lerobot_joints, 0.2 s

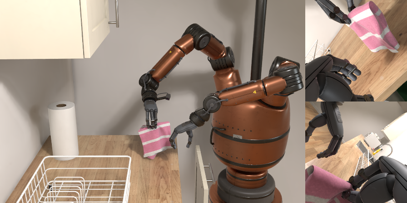R joints -27 63 -51 89 -72 -59 55, 622 -72 1056, 22 27 -94, 63 70 35, 2, tips 13 24 104, 19 38 104, 6 38 106, -10 38 102. L joints 32 68 54 90 -88 32 13, 592 56 1003, 4 -3 -100, -73 68 -5, 39, tips 12 -13 104, 18 -66 105, 3 -65 105, -10 -66 102. Torso joints 238. Camera 1668 1024 1694, -65 -68 -33, -72 69 -1
{"right_j1.pos": -27.1, "right_j2.pos": 62.8, "right_j3.pos": -51.2, "right_j4.pos": 88.5, "right_j5.pos": -72.2, "right_j6.pos": -58.6, "right_j7.pos": 55.0, "right_grip.pos": 2, "right_thumb_x.pos": 13.0, "right_thumb_y.pos": 23.9, "right_thumb_z.pos": 104.1, "right_index_x.pos": 18.8, "right_index_y.pos": 37.7, "right_index_z.pos": 104.0, "right_middle_x.pos": 5.9, "right_middle_y.pos": 38.3, "right_middle_z.pos": 105.6, "right_ring_x.pos": -10.2, "right_ring_y.pos": 38.3, "right_ring_z.pos": 102.5, "left_j1.pos": 32.0, "left_j2.pos": 68.1, "left_j3.pos": 54.2, "left_j4.pos": 90.2, "left_j5.pos": -87.9, "left_j6.pos": 32.4, "left_j7.pos": 12.5, "left_grip.pos": 49, "left_thumb_x.pos": 12.3, "left_thumb_y.pos": -13.5, "left_thumb_z.pos": 104.3, "left_index_x.pos": 17.6, "left_index_y.pos": -65.8, "left_index_z.pos": 105.4, "left_middle_x.pos": 3.2, "left_middle_y.pos": -65.3, "left_middle_z.pos": 105.5, "left_ring_x.pos": -10.3, "left_ring_y.pos": -66.4, "left_ring_z.pos": 102.0, "t1.pos": 237.8}

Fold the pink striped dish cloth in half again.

{"right_j1.pos": -27.1, "right_j2.pos": 62.7, "right_j3.pos": -51.2, "right_j4.pos": 88.5, "right_j5.pos": -72.2, "right_j6.pos": -58.6, "right_j7.pos": 55.0, "right_grip.pos": 0, "right_thumb_x.pos": 15.0, "right_thumb_y.pos": 44.6, "right_thumb_z.pos": 97.0, "right_index_x.pos": 15.5, "right_index_y.pos": 27.3, "right_index_z.pos": 98.8, "right_middle_x.pos": 4.4, "right_middle_y.pos": 32.3, "right_middle_z.pos": 102.3, "right_ring_x.pos": -10.1, "right_ring_y.pos": 38.2, "right_ring_z.pos": 102.5, "left_j1.pos": 32.0, "left_j2.pos": 68.1, "left_j3.pos": 54.2, "left_j4.pos": 90.2, "left_j5.pos": -87.9, "left_j6.pos": 32.4, "left_j7.pos": 12.5, "left_grip.pos": 49, "left_thumb_x.pos": 12.4, "left_thumb_y.pos": -13.2, "left_thumb_z.pos": 104.4, "left_index_x.pos": 17.6, "left_index_y.pos": -65.9, "left_index_z.pos": 105.3, "left_middle_x.pos": 3.6, "left_middle_y.pos": -65.2, "left_middle_z.pos": 105.2, "left_ring_x.pos": -10.0, "left_ring_y.pos": -65.8, "left_ring_z.pos": 102.2, "t1.pos": 237.8}
